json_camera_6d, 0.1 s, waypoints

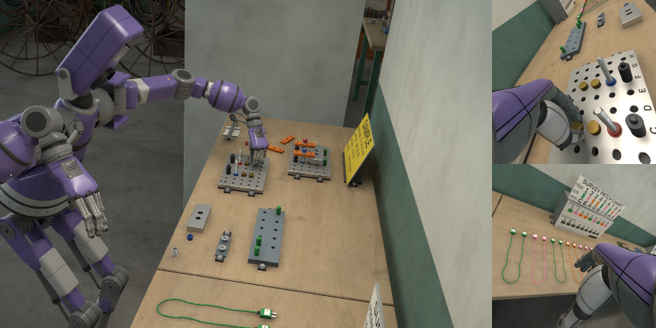R -351 115 1059, -7 87 48, 76 36 -55, 96, tips 15 -12 123, 21 106 124, 4 106 125, -13 107 122. L 35 -7 1919, -7 87 49, -37 -47 80, 12, tips 15 -32 125, 24 -58 125, 7 -60 125, -10 -44 55. Base. Camera 954, 7 -87 -48
{"right": {"position": [-0.351, 0.115, 1.059], "rotation": [0.650, -0.330, 0.684, 0.757, 0.361, -0.545], "gripper": 0.096, "thumb": [0.015, -0.012, 0.123], "index": [0.021, 0.106, 0.124], "middle": [0.004, 0.106, 0.125], "ring": [-0.013, 0.107, 0.122]}, "left": {"position": [0.035, -0.007, 1.919], "rotation": [-0.925, 0.127, -0.359, -0.375, -0.473, 0.797], "gripper": 0.012, "thumb": [0.015, -0.032, 0.125], "index": [0.024, -0.058, 0.125], "middle": [0.007, -0.060, 0.125], "ring": [-0.010, -0.044, 0.055]}, "base": [0.000, 0.000, 0.000]}

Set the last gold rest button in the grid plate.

{"right": {"position": [-0.351, 0.115, 1.059], "rotation": [0.650, -0.330, 0.684, 0.757, 0.361, -0.545], "gripper": 0.096, "thumb": [0.015, -0.012, 0.123], "index": [0.021, 0.106, 0.124], "middle": [0.004, 0.106, 0.125], "ring": [-0.013, 0.107, 0.122]}, "left": {"position": [0.035, -0.007, 1.919], "rotation": [-0.919, 0.132, -0.371, -0.388, -0.468, 0.794], "gripper": 0.000, "thumb": [0.015, -0.033, 0.124], "index": [0.024, -0.058, 0.125], "middle": [0.007, -0.059, 0.125], "ring": [-0.010, -0.043, 0.056]}, "base": [0.000, 0.000, 0.000]}
